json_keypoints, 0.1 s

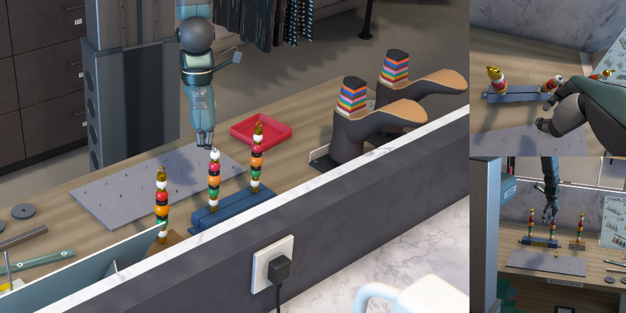R 580 -118 164, -30 27 -91, 79 -46 -40, 7, tips 15 31 123, 16 63 124, 6 43 73. Base. Camera 1838 -828 1048, -72 44 -54, 50 86 4
{"arm": {"points": [616.7, -150.3, 274.0, 569.5, -112.2, 169.5, 590.9, -124.6, 158.8], "thumb": [15.4, 31.1, 123.0], "index": [15.8, 62.8, 123.8], "middle": [6.4, 43.1, 73.0]}, "base": [0.0, 0.0, 0.000]}

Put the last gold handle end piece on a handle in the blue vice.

{"arm": {"points": [582.6, -164.7, 245.7, 543.4, -144.9, 132.7, 574.6, -157.6, 124.9], "thumb": [15.7, 25.9, 124.5], "index": [15.2, 68.0, 125.5], "middle": [6.4, 43.2, 74.0]}, "base": [0.1, 0.0, 0.000]}
